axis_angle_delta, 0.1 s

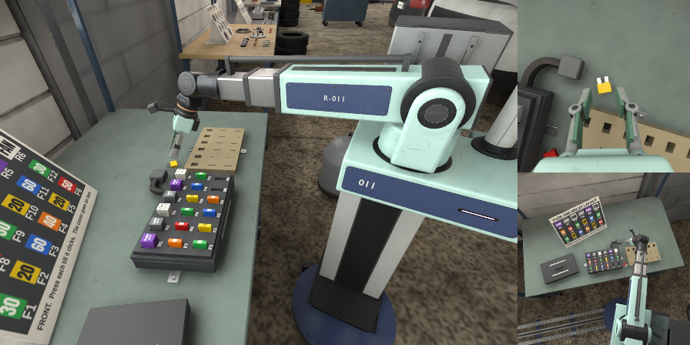R 118 -656 62, 28 -31 -91, -76 -65 -1, 40. Base. Camera 646 -88 537, -71 -35 -62, -44 90 0

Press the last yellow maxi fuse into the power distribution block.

position: 0.0 0.0 -0.2; rotation: -0.27 0.45 0.85 1.0
base: 0.0 0.0 0.0
